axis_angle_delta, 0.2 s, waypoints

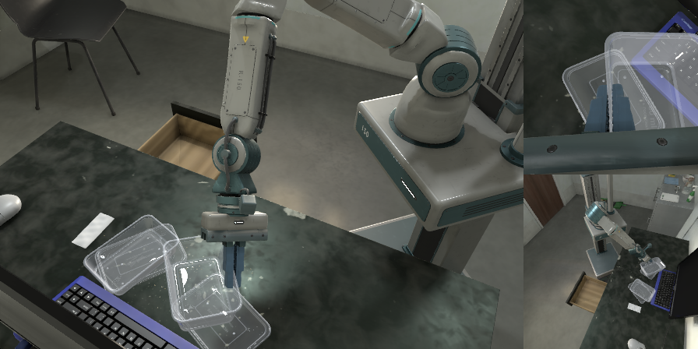R 575 223 851, 25 65 -72, 96 -4 29, 4. Camera 642 641 1541, -20 -68 -71, -95 30 -1

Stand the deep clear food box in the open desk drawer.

position: 0.0 -0.5 1.0; rotation: 0.47 0.83 0.30 0.1; gripper: 0.0
